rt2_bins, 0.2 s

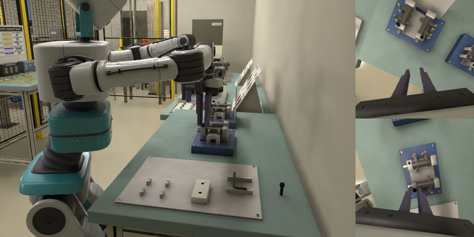R 473 -18 952, 0 0 -100, 75 -66 0, 18. L 471 294 975, 0 0 -100, 24 -97 0, 34. Base. Camera 194 -1075 1282, 16 95 -28, 99 -17 0

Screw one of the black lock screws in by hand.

0 128 128 128 128 128 130 255 128 128 128 128 128 128 187 128 128 128
